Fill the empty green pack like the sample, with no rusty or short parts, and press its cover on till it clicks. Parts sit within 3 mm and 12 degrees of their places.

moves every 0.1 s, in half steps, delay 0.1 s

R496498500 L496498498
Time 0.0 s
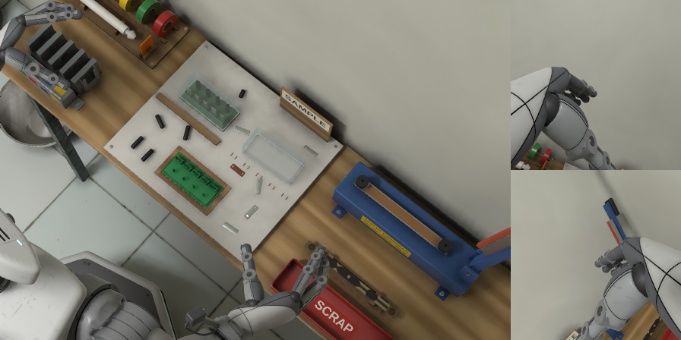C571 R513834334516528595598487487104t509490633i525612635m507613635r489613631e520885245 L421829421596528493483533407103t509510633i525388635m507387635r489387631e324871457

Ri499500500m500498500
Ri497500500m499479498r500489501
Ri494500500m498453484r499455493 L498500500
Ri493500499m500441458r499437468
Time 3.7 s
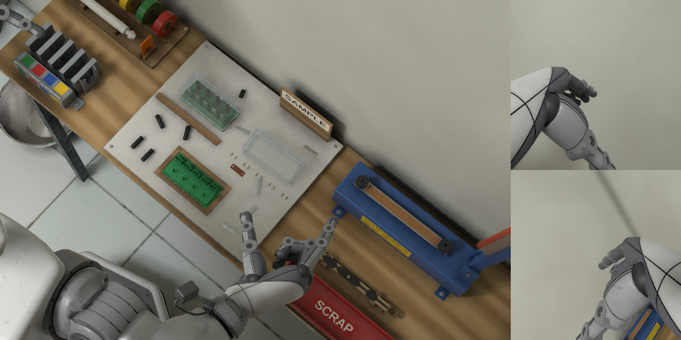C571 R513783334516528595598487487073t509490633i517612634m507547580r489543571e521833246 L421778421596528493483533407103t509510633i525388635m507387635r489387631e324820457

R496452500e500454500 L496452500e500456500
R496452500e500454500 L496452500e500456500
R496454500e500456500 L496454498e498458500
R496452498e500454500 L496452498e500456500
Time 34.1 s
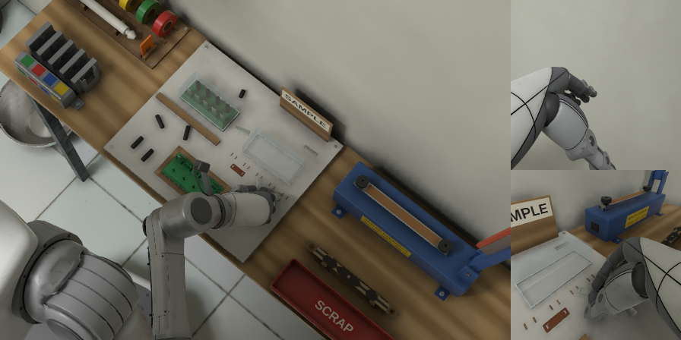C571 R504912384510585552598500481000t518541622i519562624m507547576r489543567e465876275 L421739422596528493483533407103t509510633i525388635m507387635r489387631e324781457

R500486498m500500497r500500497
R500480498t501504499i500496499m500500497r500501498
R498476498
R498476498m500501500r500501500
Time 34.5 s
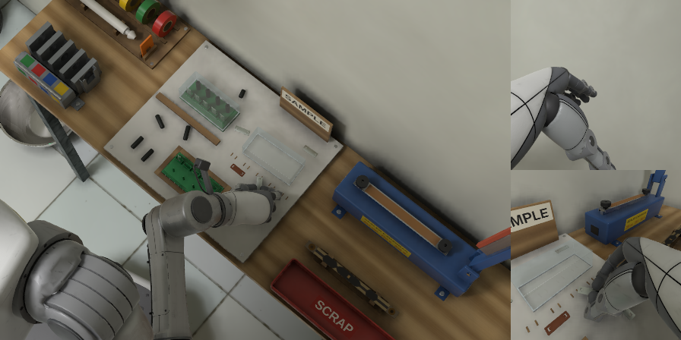C571 R504909384510585552598500482000t518541623i519561624m507547572r489544564e465876276 L421739422596528493483533407103t509510633i525388635m507387635r489387631e324781457

R500480498m500500501
R500486498
hold
hold
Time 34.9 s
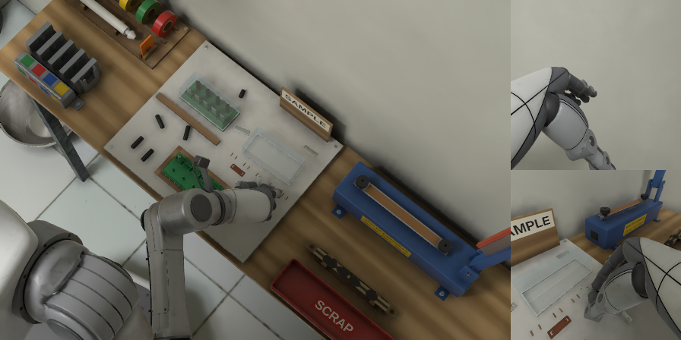C571 R504906384510585552598500481000t518541623i519562625m507547573r489545565e465876276 L421739422596528493483533407103t509510633i525388635m507387635r489387631e324781457

hold
R488482503499494494500e509500505
R473468507494488487500e513498506
R467470510489474474500e526492501
R467478510485462462500e539486493
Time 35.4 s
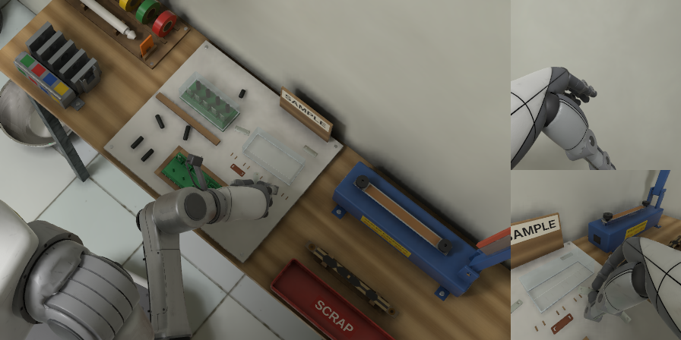C571 R500902385512586550599493488000t518541623i519562625m507547573r489545565e468875276 L421739422596528493483533407103t509510633i525388635m507387635r489387631e324781457

R467484510481454457500e550482490
R467488508479454457500i501495497e554480490
R469490506479454455500t501505498
R471492509481452455500i501494497m500501499r500501499
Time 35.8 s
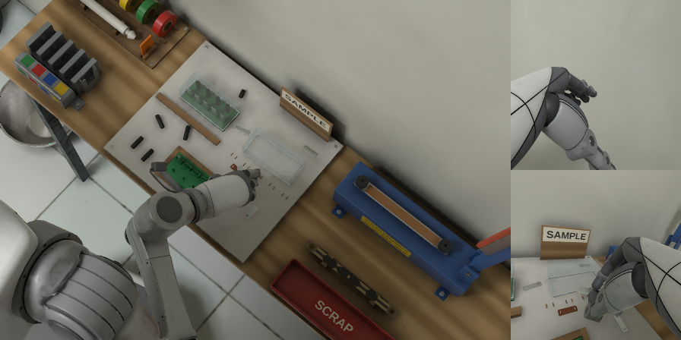C571 R494899387525587542590463523000t518540623i519561624m507547573r489545565e479872274 L421739422596528493483533407103t509510633i525388635m507387635r489387631e324781457

R471492509481452457500t501506498m500501498r500501498
R471494507481452457500e560470501
R471496505481452457500m500500498r500500498e564468506
R471496505479452455500e561468510
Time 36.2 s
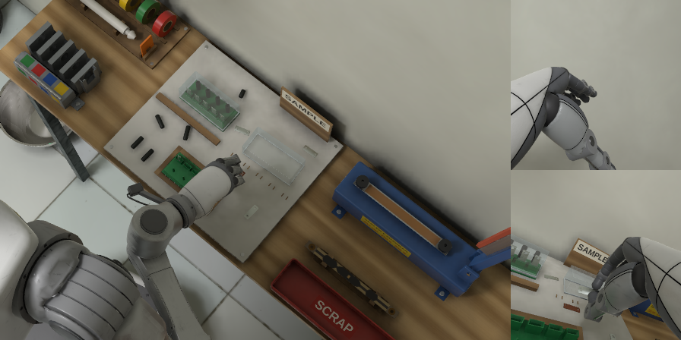C571 R488897389539582541559443557000t518540623i519561624m507548571r489546563e491866274 L421739422596528493483533407103t509510633i525388635m507387635r489387631e324781457

R471496507479454455500e557468513
R471496507481454457500
R473498505481452457500
R473500505479452457500
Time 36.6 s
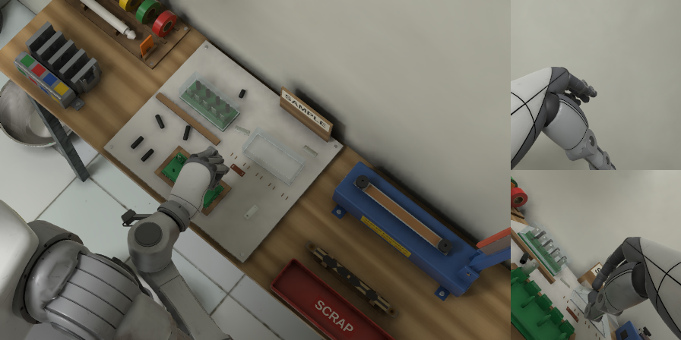C571 R482896390551574544516441579000t518540623i519561624m507548570r489545562e502859276 L421739422596528493483533407103t509510633i525388635m507387635r489387631e324781457

R473500505479452457500
R473498505479454457500e553462529
R473500505479454457500e552462533
R473502505479452457500e548464532
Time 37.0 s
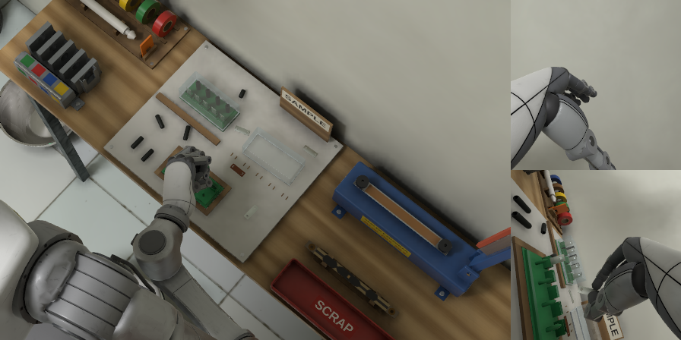C571 R477896392558563552470457585000t518540623i519561624m507548570r489545562e512852281 L421739421596528493483533407103t509510633i525388635m507387635r489387631e324781457

R473502505481454457500e542466533
R475502505483458462500e538468537
R477504505484462466500
R479508504485470472500
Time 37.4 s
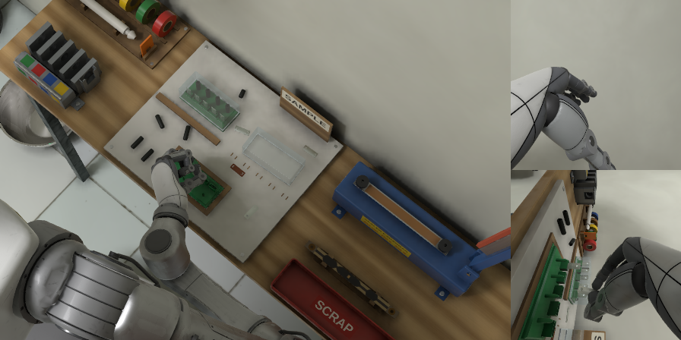C571 R471896394557553563434484573000t518540623i519561624m507548570r489545562e520845288 L421739421596528493483533407103t509510633i525388635m507387635r489387631e324781457

R479514504490480483500
R481518504495488491500t501505498i501495498
R490512501497494496500t501504498i501496498m500500501r500500501
Rm500500502r500500502
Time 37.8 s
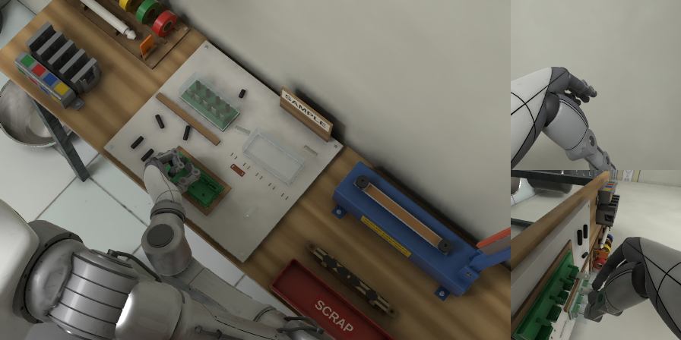C571 R467900395555550567423497564000t518540623i519561624m507548570r489545562e521846292 L421739422596528493483533407103t509510633i525388635m507387635r489387631e324781457

Rm500500503
Rr500499502
R498500500
R500500502502500502500
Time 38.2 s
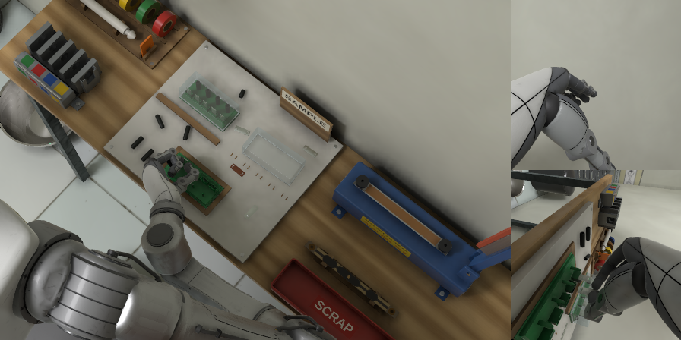C571 R467900395554550567423498564000t518540623i519561624m507548573r489545564e521845292 L421739421596528493483533407103t509510633i525388635m507387635r489387631e324781457

R503502504503500504500
R505502505503502504500
R505502505503500504500
R502506502
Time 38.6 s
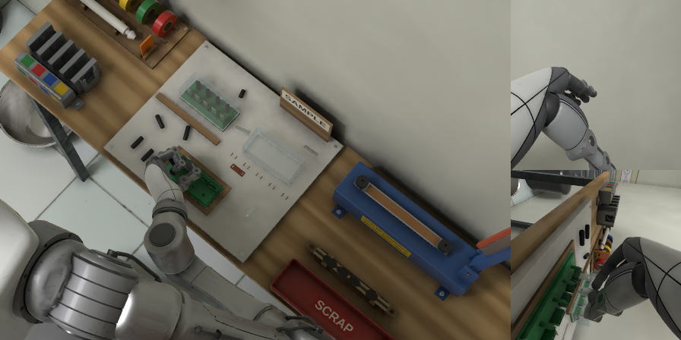C571 R468900396553550568424493564000t518540623i519561624m507548573r489544565e521845292 L421739422596528493483533407103t509510633i525388635m507387635r489387631e324781457

R500508498
R496506498
R497502496
R495500493
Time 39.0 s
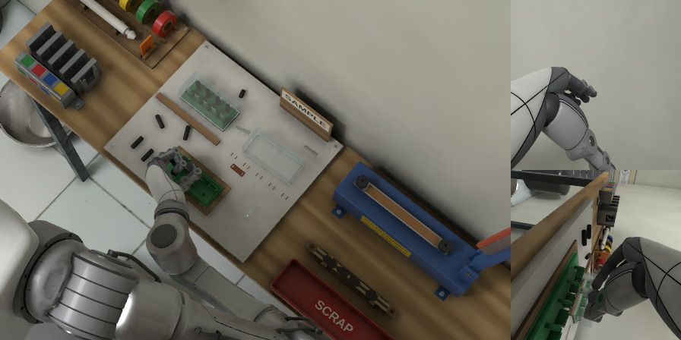C571 R468902396553550568423493564000t518540623i519561624m507548573r489544565e520846291 L421739421596528493483533407103t509510633i525388635m507387635r489387631e324781457

R493500491
hold
hold
R500494500
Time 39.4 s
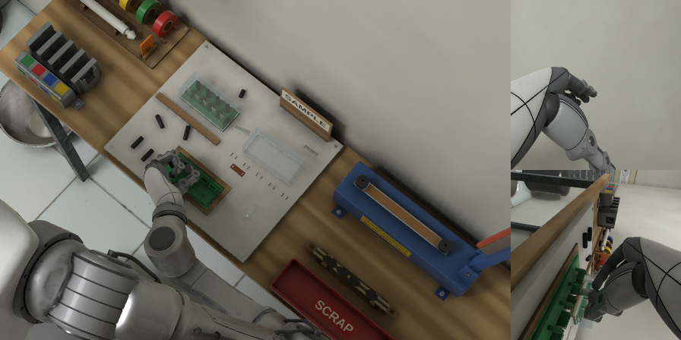C571 R468902395553550568423493564000t518540622i519561624m507548573r489544565e520846291 L421739421596528493483533407103t509510633i525388635m507387635r489387631e324781457

R500490500
R500490498
R498492498
R496494498496500503500
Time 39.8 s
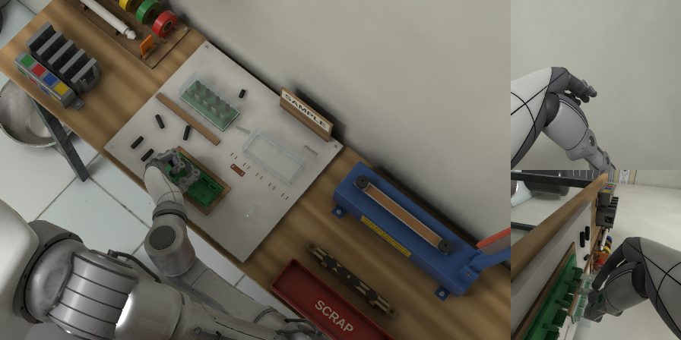C571 R468901395553551568423493564000t518540622i519561624m507548573r489544565e520846290 L421739422596528493483533407103t509510633i525388635m507387635r489387631e324781457

R496494498491500509500e511488511
R497496496491502507500
R498500496
R498502498500500500500
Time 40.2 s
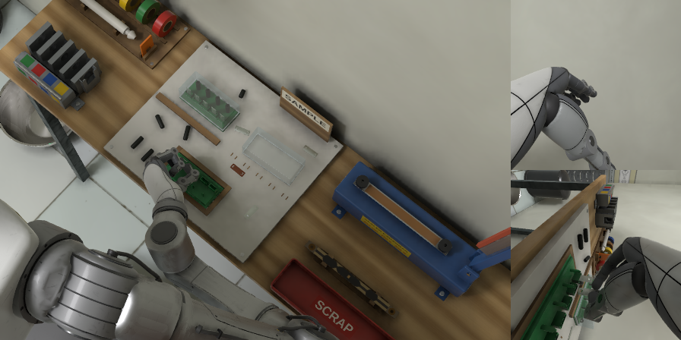C571 R467901395551556565424493565000t518540622i519561624m507548573r489544565e522844292 L421739422596528493483533407103t509510633i525388635m507387635r489387631e324781457

R498502498
R498504500
R500504500
R500506498
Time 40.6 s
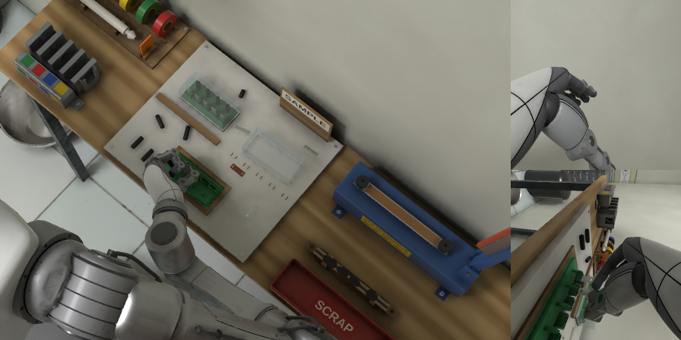C571 R467902395551556566424493565000t518540622i519561624m507548573r489544565e521845292 L421739421596528493483533407103t509510633i525388635m507387635r489387631e324781457

R498506498
R498506498
R498504498
R498502500
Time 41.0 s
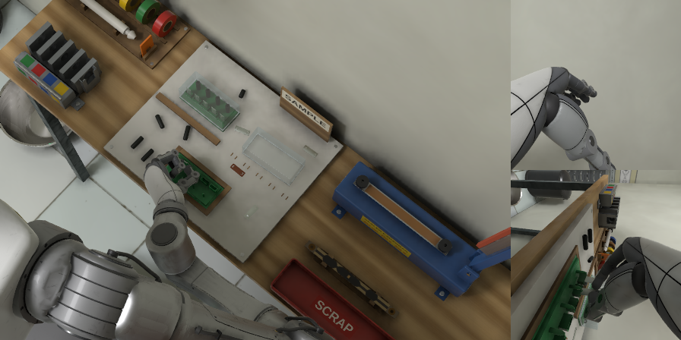C571 R467903395551556565424493565000t518540622i519561624m507548573r489544565e521845291 L421739422596528493483533407103t509510633i525388635m507387635r489387631e324781457

hold
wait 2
Rt501502499i500498499
Rt500499500i500499500
Ri500501500
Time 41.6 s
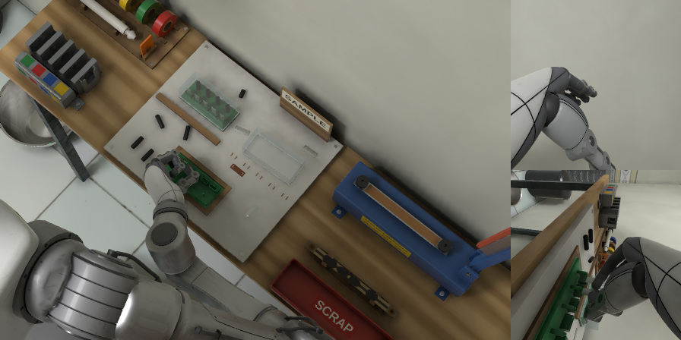C571 R467903395551556565424493565000t518540622i519561624m507548573r489544565e521845291 L421739422596528493483533407103t509510633i525388635m507387635r489387631e324781457

Rt500499500
Rt500498500i500502500m500500501r500500501
Rt499496500i499504500m500500502r500499503
Rm500499505r500499505
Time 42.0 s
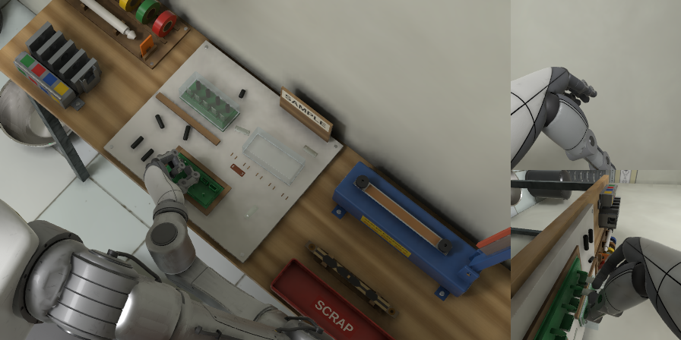C571 R467903395551556565424493565000t518539622i519563624m507548573r489544565e521845291 L421739422596528493483533407103t509510633i525388635m507387635r489387631e324781457

Rm500500502r500499505
Rm500500502
Rm500500502
Rm500499504
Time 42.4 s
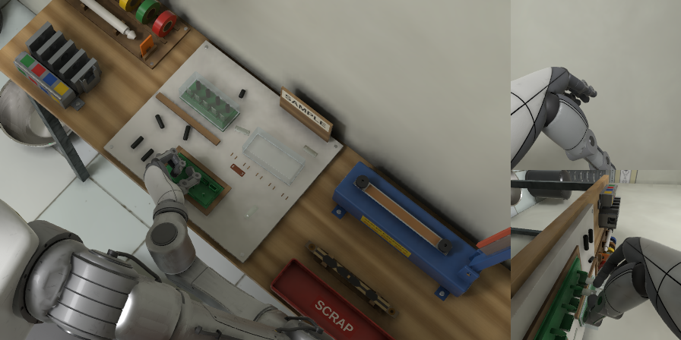C571 R467903395551556565424493565005t517536622i518566624m507547577r489543571e521845291 L421739422596528493483533407103t509510633i525388635m507387635r489387631e324781457

Rm500500502r500500501
R498498496m500500502
R497496496
R495492495t500499500i500501500
R493488493
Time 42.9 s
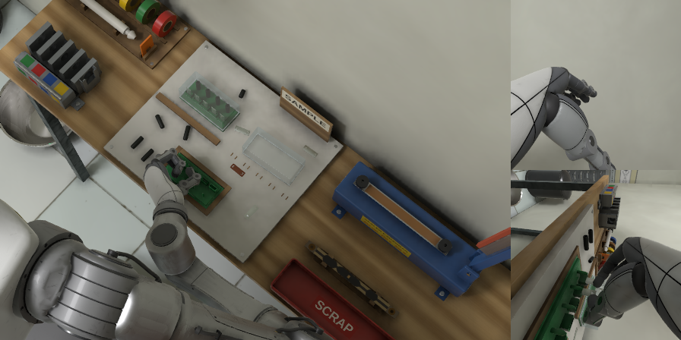C571 R467903394551556565424493565004t517536623i518566624m507547580r489543571e521845291 L421739422596528493483533407103t509510633i525388635m507387635r489387631e324781457

R498480486502502502500t500497500i500502500
R505470478505508507500
R511468473512520514500e494496465
R516478472521534525500
